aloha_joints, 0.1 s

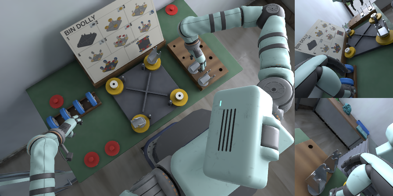R joints 73 63 -80 106 152 -115 -86, 344 -234 142, 0 0 -100, -100 1 0, 53, tips 12 6 105, 20 72 106, 6 72 106. L joints 3 89 -6 113 125 -61 -23, 383 363 190, 0 -1 -100, -57 82 -1, 36, tips 13 -15 104, 20 -64 105, 6 -64 105. Torso joints 295. Base. Camera 125 196 1089, 22 -15 -96, -57 -82 0
[0.051, 1.552, -0.113, 1.977, 2.190, -1.069, -0.407, 0.44, 0.013, -0.015, 0.104, 0.020, -0.064, 0.105, 0.006, -0.064, 0.105, 1.265, 1.096, -1.401, 1.845, 2.654, -2.005, -1.506, 0.66, 0.012, 0.006, 0.105, 0.020, 0.072, 0.106, 0.006, 0.072, 0.106, 0.295, 0.000, 0.000, 0.000]

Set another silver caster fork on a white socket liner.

[0.052, 1.551, -0.114, 1.976, 2.190, -1.070, -0.408, 0.45, 0.013, -0.015, 0.104, 0.020, -0.063, 0.105, 0.006, -0.064, 0.105, 1.244, 1.125, -1.401, 1.820, 2.643, -2.027, -1.548, 0.66, 0.012, 0.006, 0.105, 0.020, 0.072, 0.106, 0.006, 0.072, 0.106, 0.295, 0.000, 0.000, 0.000]
